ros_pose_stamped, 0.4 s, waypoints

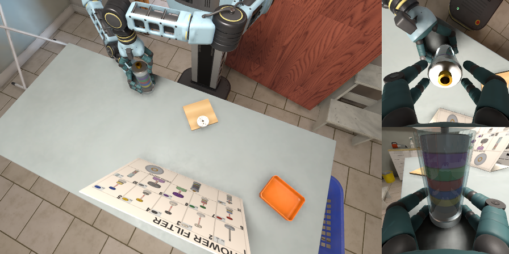R 434 -99 32, 41 90 -17, 91 -42 0, 51, tips 19 -34 131, 19 34 131, -19 36 131, -19 -36 131. L 436 -96 150, 0 0 -100, -47 88 0, 59, tips 18 38 131, 19 -38 131, -19 -38 131, -19 38 132. Base. Camera 794 294 725, -34 -17 -93, -41 91 -1
right_pose: {position: {x: 0.4344, y: -0.0986, z: 0.0318}, orientation: {x: -0.643, y: -0.413, z: -0.544, w: 0.347}}
right_gripper: {position: 0.0511}
right_thumb: {thumb_x: 0.0187, thumb_y: -0.0336, thumb_z: 0.1306}
right_index: {index_x: 0.0186, index_y: 0.0337, index_z: 0.1309}
right_middle: {middle_x: -0.0186, middle_y: 0.0356, middle_z: 0.1310}
right_ring: {ring_x: -0.0186, ring_y: -0.0356, ring_z: 0.1310}
left_pose: {position: {x: 0.4357, y: -0.0956, z: 0.1500}, orientation: {x: -0.243, y: 0.970, z: 0.001, w: 0.002}}
left_gripper: {position: 0.0594}
left_thumb: {thumb_x: 0.0184, thumb_y: 0.0377, thumb_z: 0.1308}
left_index: {index_x: 0.0186, index_y: -0.0378, index_z: 0.1315}
left_middle: {middle_x: -0.0186, middle_y: -0.0381, middle_z: 0.1309}
left_ring: {ring_x: -0.0186, ring_y: 0.0383, ring_z: 0.1315}
base: {forward: 0.0000, left: 0.0000, turn_left: 0.000}

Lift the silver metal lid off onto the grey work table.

right_pose: {position: {x: 0.4342, y: -0.0986, z: 0.0321}, orientation: {x: -0.647, y: -0.411, z: -0.542, w: 0.344}}
right_gripper: {position: 0.0365}
right_thumb: {thumb_x: 0.0186, thumb_y: -0.0056, thumb_z: 0.1232}
right_index: {index_x: 0.0186, index_y: -0.0092, index_z: 0.1123}
right_middle: {middle_x: -0.0186, middle_y: -0.0082, middle_z: 0.1133}
right_ring: {ring_x: -0.0186, ring_y: 0.0084, ring_z: 0.1134}
left_pose: {position: {x: 0.4358, y: -0.0956, z: 0.1499}, orientation: {x: -0.301, y: 0.954, z: 0.002, w: 0.002}}
left_gripper: {position: 0.0412}
left_thumb: {thumb_x: 0.0184, thumb_y: 0.0257, thumb_z: 0.1308}
left_index: {index_x: 0.0186, index_y: -0.0258, index_z: 0.1305}
left_middle: {middle_x: -0.0186, middle_y: -0.0261, middle_z: 0.1309}
left_ring: {ring_x: -0.0186, ring_y: 0.0263, ring_z: 0.1305}
base: {forward: -0.0002, left: -0.0002, turn_left: 0.000}
